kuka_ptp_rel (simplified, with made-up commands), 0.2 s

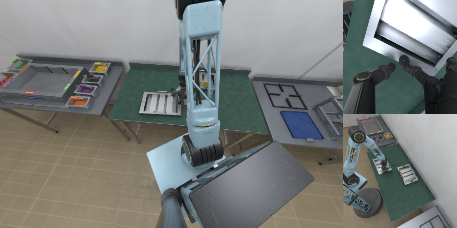R joints 10 28 -13 135 18 19 -33, 478 -165 63, 0 0 -100, 100 -10 0, 19, tips 0 -23 174, 30 119 162, 0 19 175, -30 119 162. Torso joints 552. Base. Camera 1 174 837, 46 -23 -86, -44 -90 0

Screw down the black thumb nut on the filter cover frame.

PTP_REL {A1 3.74, A2 -0.39, A3 4.31, A4 0.09, A5 -6.00, A6 -0.52, A7 -16.69}
GRIP(36.5)
SET_thumb({thumb_x 0.0, thumb_y -5.3, thumb_z 1.7})
SET_index({index_x 0.0, index_y 3.5, index_z -3.0})
SET_middle({middle_x 0.0, middle_y 9.0, middle_z 2.7})
SET_ring({ring_x 0.0, ring_y 3.9, ring_z -3.1})
SET_torso({t1 -1.1})
